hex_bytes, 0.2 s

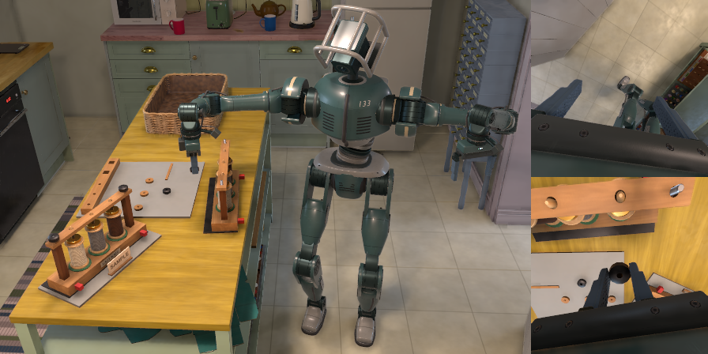R -270 975 1682, 0 100 0, 17 0 -98, 31. L 645 960 1574, 1 100 -1, -98 1 -21, 110. Base. Camera 1179, -1 52 86, 100 3 0

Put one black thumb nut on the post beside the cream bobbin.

8C491B7A480A7FD631D82800800800800800800000800800800
